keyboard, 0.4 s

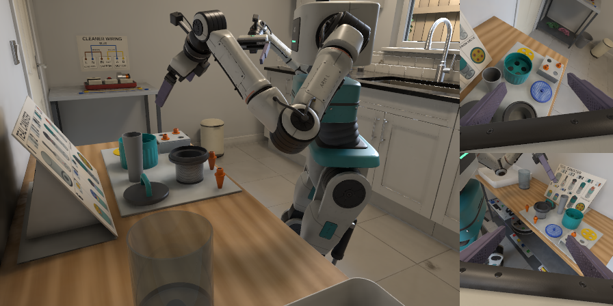R 63 94 1362, -26 48 -83, -95 4 32, 128. L -157 145 934, -43 64 63, 51 -41 76, 128. Camera 429, 0 34 94, 100 -1 0

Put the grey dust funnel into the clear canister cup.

L> a29 f34 w24 k7 q4 l9
